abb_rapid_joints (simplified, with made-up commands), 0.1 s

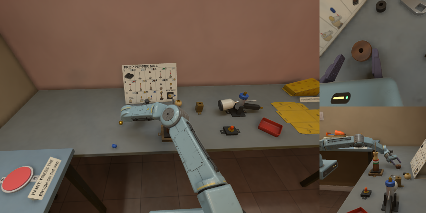R joints -10 81 50 60 96 -99 149, 753 228 48, 62 -55 -56, -66 -75 0, 72. Torso joints 571. Camera 24 181 739, 75 -3 -66, -5 -100 0
MoveAbsJ [-9.8,81.1,50.1,60.3,95.8,-98.8,149.1], v10, fine, tool0;
g_MoveTo 71.8;
Set_torso [571.0];

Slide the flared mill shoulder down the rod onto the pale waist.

MoveAbsJ [-9.7,83.2,49.4,57.2,93.6,-96.0,146.9], v150, fine, tool0;
